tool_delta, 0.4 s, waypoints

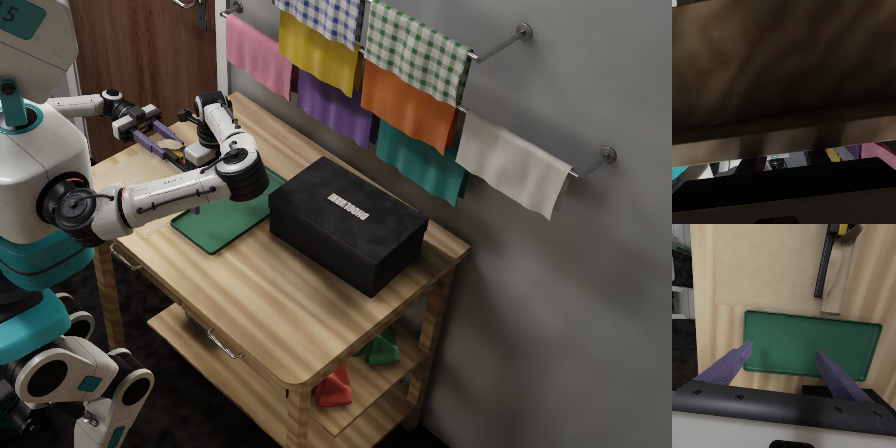R -188 1401 1517, 1 100 0, 70 0 72, 115. L -328 1463 1754, 72 0 -70, 70 0 72, 46. Base. Camera 1480, 5 70 72, 100 -7 0

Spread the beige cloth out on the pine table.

R500500500500500500500 L500500500500500500480 B500500500
